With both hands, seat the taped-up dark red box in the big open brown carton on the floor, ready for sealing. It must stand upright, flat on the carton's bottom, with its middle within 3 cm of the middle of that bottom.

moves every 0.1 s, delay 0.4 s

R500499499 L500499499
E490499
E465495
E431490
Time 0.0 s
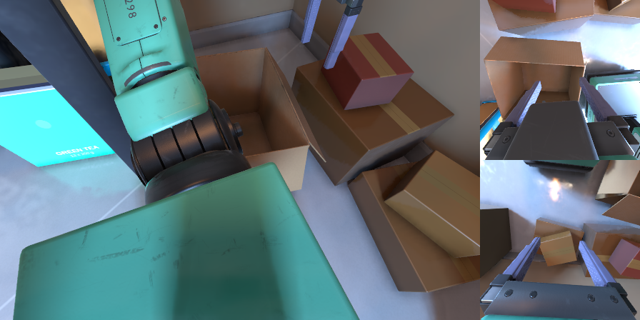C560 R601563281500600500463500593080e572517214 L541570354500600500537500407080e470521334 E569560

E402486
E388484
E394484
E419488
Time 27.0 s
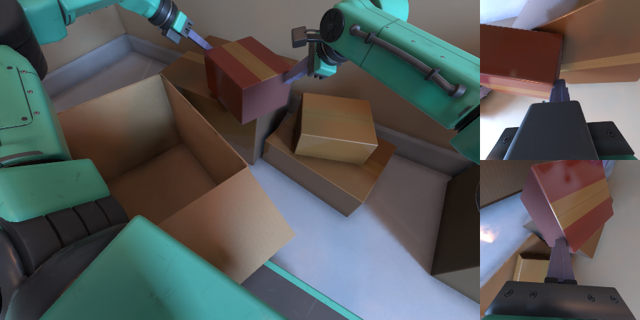C555 R531583371464578551506448585000e568538268 L483583403561573531438520576000e431530312 E532554

hold
R485493500 L509492493
R483490499 L507489491498502498500
R481485497 L505484488
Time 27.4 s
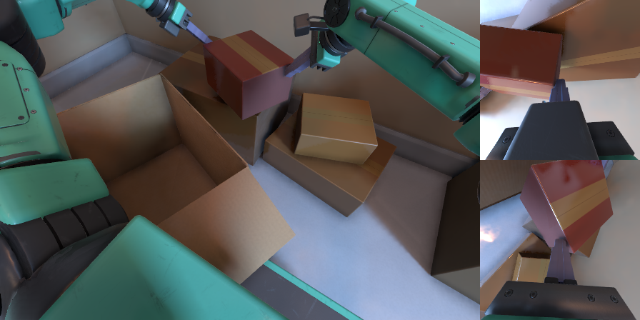C555 R531579371464578551506448585000e567537268 L483579403561573531438519576000e432529311 E532554

R479483495501497503500 L504482486497501498500
R476479493 L502478484497501499500
R474477491501497502500 L499477482496502499500
R471478488501496502500 L496477479494501499500
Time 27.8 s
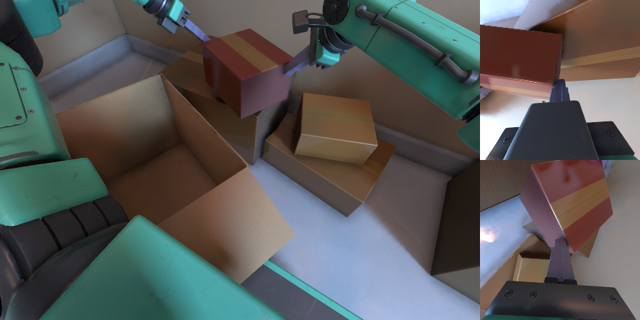C555 R530578371464579551506448585000e567536267 L482577402560574530438520576000e431529311 E532554

R467481485500496503500 L492480476493501500500
R466482484500496503500 L490482474492501501500
R466484484500496502500e493490498 L489484473492501501500
R466489484500496502500e493491498 L489489473491501500500
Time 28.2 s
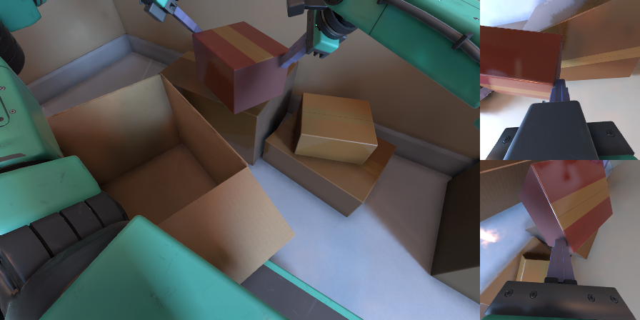C555 R526570367465580549505450586000e567532266 L477570397558576528437521575000e428526308 E532554

R465494483499495502500e493494499 L487493472490501500500
R465496482499495503500 L486496471489500501500
R465496482499496503500 L487496471489500501500
R466496483499496503500 L487496471490500501500
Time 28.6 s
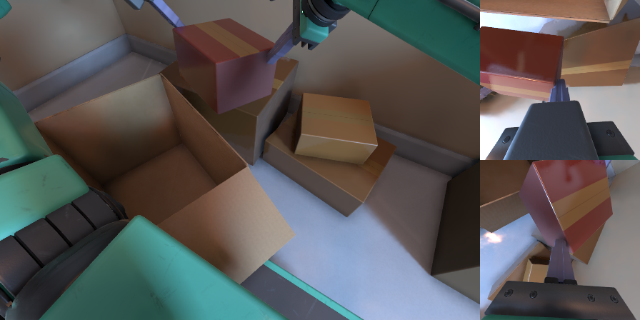C555 R517564360464582545503452588000e567527264 L468564389553582521434524571000e424525304 E532554

R466496483499495502500 L488496473491499501500
R469496485 L491496475492499501500
R472497488500496503500 L494496478494499501500
R475497491 L497496482495499500500e496498493
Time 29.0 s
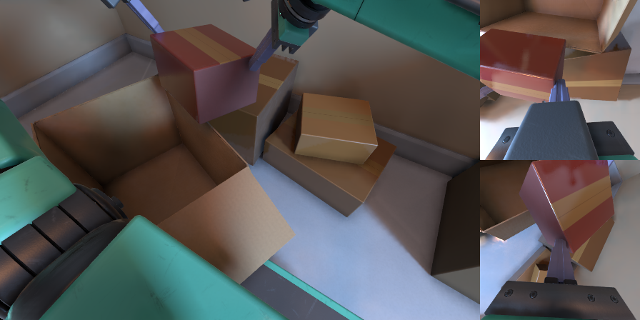C555 R507563352463584540500457590000e566524263 L458564379547588511431529566000e421525300 E532554

R478496494501497503500 L500497485495499499500e499495495
R483496497 Le500498498
L509497492
R488497501502498504500
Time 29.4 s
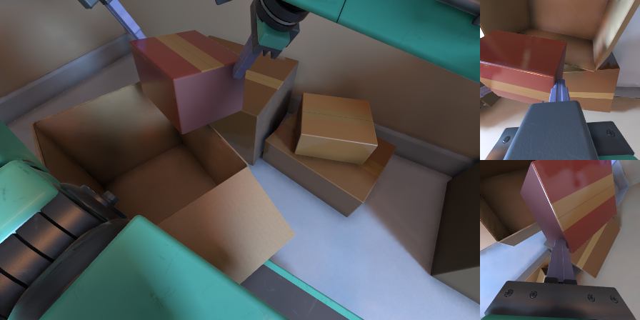C555 R500563346463586536496460592000e564522263 L450564371541591506426529561000e417527297 E532554

hold
hold
R485497498 L508496492498501496500
R482497494501497504500 L505496488497500497500e499496496
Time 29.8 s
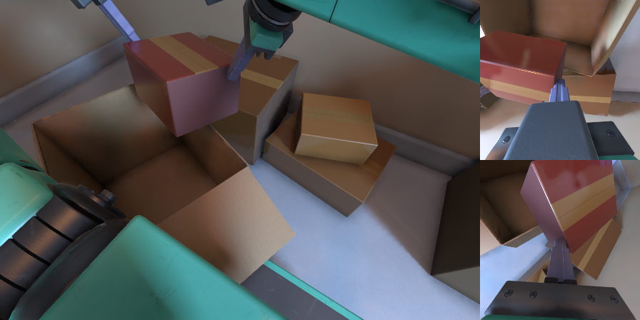C555 R498563344464586535495461592000e563521263 L448564370539592504425529560000e416525295 E532554

R480496491 L501497483496499499500e499491492
R477496489500497503500 L497496480495499500500e498493491
R473496486500496503500 L493496477493498500500e498493490
R470496483500496503500 L489497475492497501500e500488487
R469496481499496503500 L488497472492497502500e500487486
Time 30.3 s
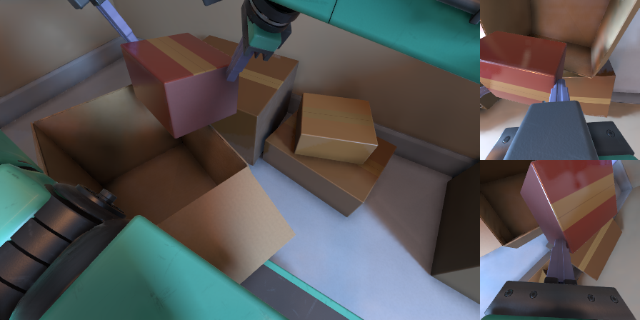C555 R497563343463586534495461592000e563521263 L447564368538593503424529559000e416525294 E532554

R468496481499496502500 L487496471492497503500e499490485
R467496481499496502500 L486496471492497503500e502487486
R466496480499496503500 L486496471492496503500e504486486
R467496480499496503500 L486497470491496503500e503490487
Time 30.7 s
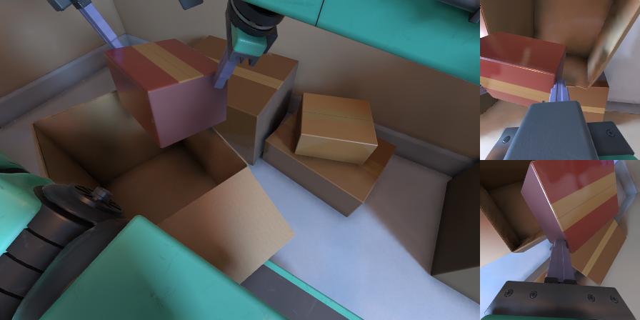C555 R492563338463587531493464593000e562519262 L441564362533594499421528554000e415520288 E532554

R468497481499496503500 L487498471491496502500
R470502483499496503500 L489503474492497502500
R472509485e490501502 L492510477493497501500
R478517489500497504500e494503503 L498519483495498500500
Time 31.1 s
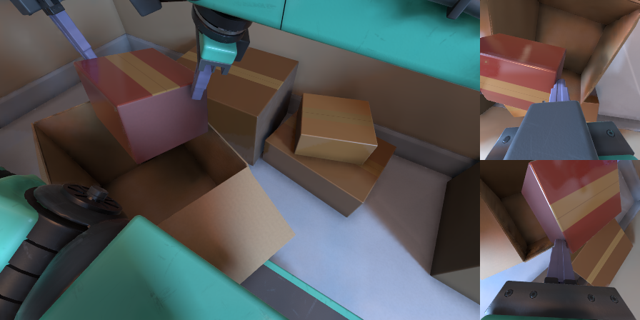C555 R481563328464590526489469594000e557518262 L429563350522597492415524546000e416514281 E532554

R483524492499498504500e497507505 L504525488497499499500
R487527496498499505500e499510506 L508527492498499499500
R489527498498500505500 L510528494499499499500
R490527499498500505500 L511529495499500499500
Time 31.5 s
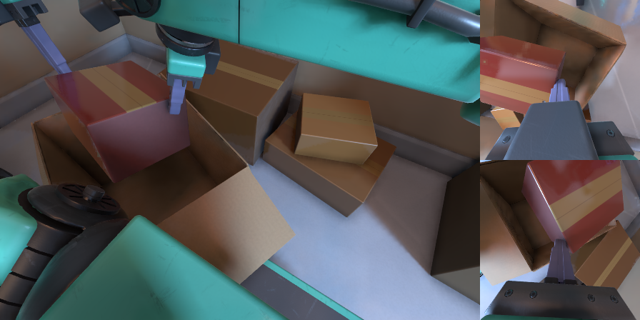C555 R473565321465591521485472595000e553517262 L420566340515598484410520540000e416512276 E532554

R490527500498500505500 L510529496499500498500
R489527500498500506500 L510530496499500498500
R488527500498500506500 L510530496499499499500
R489527501498500505500 L510530496499499499500
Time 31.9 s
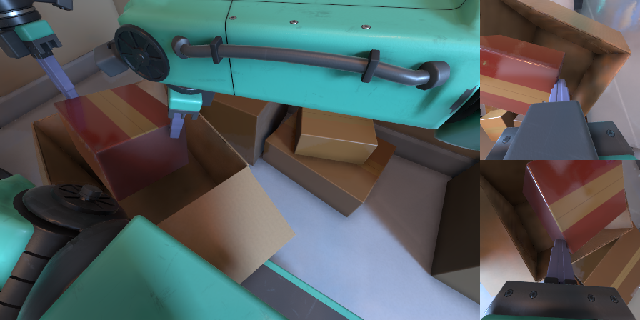C555 R472578318465592517486477596000e553519264 L419578338510598483409516539000e415513274 E532554

R489526501498500505500 L511530496499500499500e501502510
R488524501498500506500 L510529496499500499500e504499512
R488521501499500506500 L510527496499499499500e505498512
R489518501500500505500 L510523496499499499500e505500512
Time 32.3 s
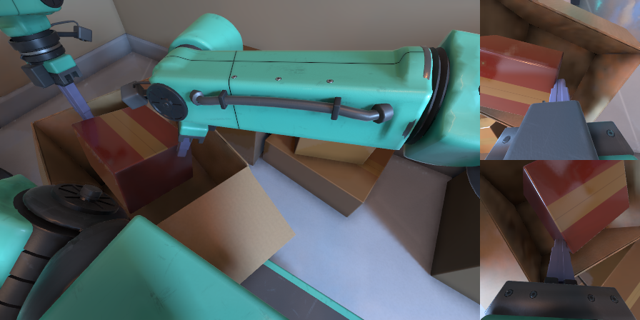C555 R472592318465593512487483598000e553525267 L418592338507599484409513539000e414514275 E532554

R489514501500499505500 L510518496e503501510
R489509501 L510513496e502502508
R488504501 L510509496
R488499501
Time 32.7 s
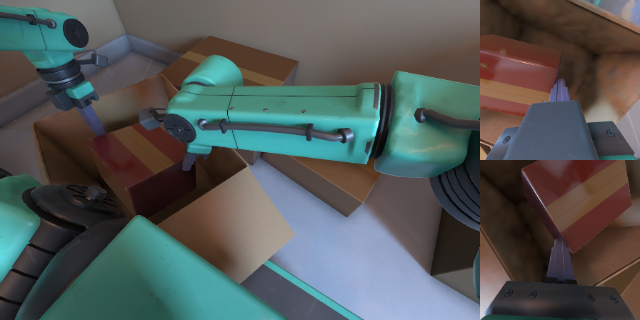C555 R472605318464593507489488599000e551531270 L418605338504599485409510540000e415514279 E532554

R488496501502500505500
hold
hold
Re501507502
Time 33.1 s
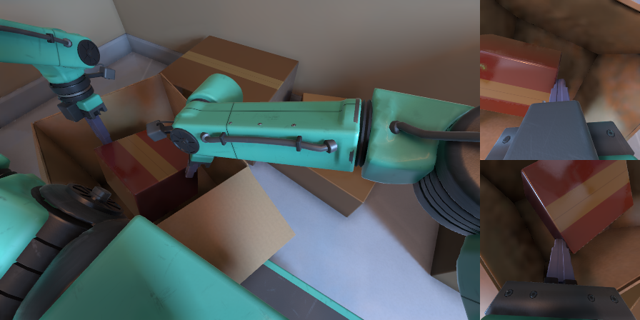C555 R472611318464593506488490599000e550535271 L419611338503599485409509540000e417514282 E532554

Re506518504
Re509528505
Re509533504
Re506535503
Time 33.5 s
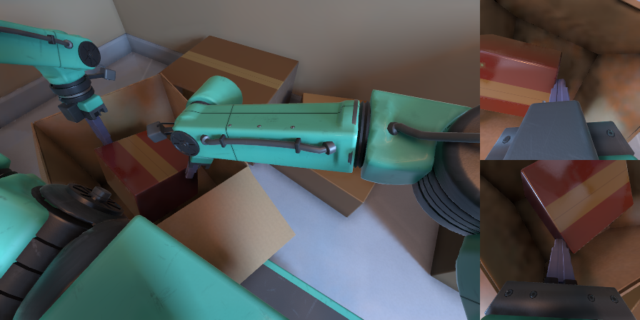C555 R472612318465593506489490599000e550535271 L418612338503599485409509540000e417514282 E532554

Re504538501 Le498503501
Re500540499
Re495538498
Re492536496
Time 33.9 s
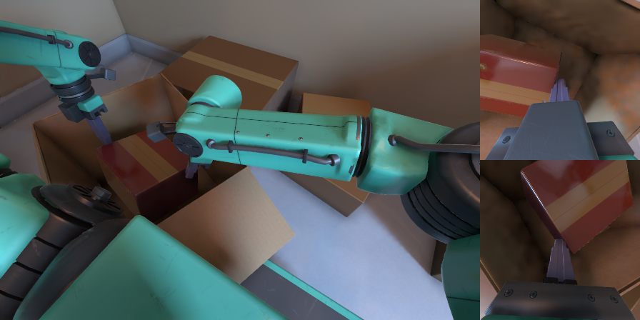C555 R472611318465593506489489599000e554544272 L418612338503599485409509540000e417514282 E532554

R488497500e492531495 L510502496
R488501500502499506500 L509505496499499496500
R488505501 L508509496500499496500
R488509501 L508513497501499496500
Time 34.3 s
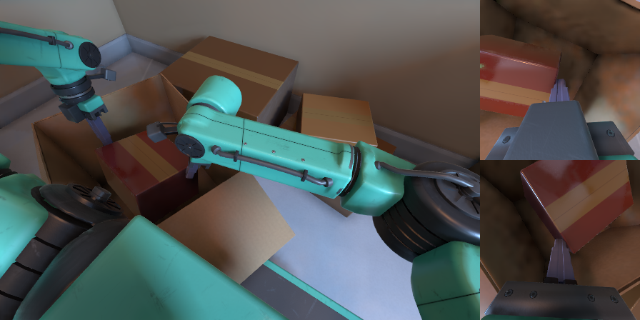C555 R472612318465593506489489599000e555559272 L418612338503599485409509540000e416514282 E532554

R488513500502499506500 L507518497501499495500
R487518500 L507522497501499494500
R487521500 L506524498501499495500
R487521500502499506500 L506525498501499495500
